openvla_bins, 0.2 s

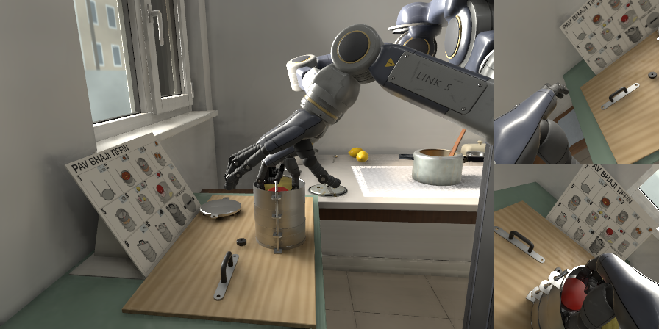R 76 70 842, 4 97 25, -98 -1 18, 36, tips 14 11 124, 14 82 125, 6 43 74, -10 40 66, -21 39 59. L 59 43 567, 4 97 26, 98 0 -18, 96, tips 16 37 106, 21 -130 107, 4 -130 108, -12 -131 104, -30 -123 86. Base. Camera 429, -5 -97 -25

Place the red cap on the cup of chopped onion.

128 126 126 128 128 128 96 128 128 128 128 128 128 128 128 128 128 128 128 128 128 128 128 128 128 128 128 128 255 128 128 128 128 128 128 128 128 128 128 128 128 128 128 128 128 128 128
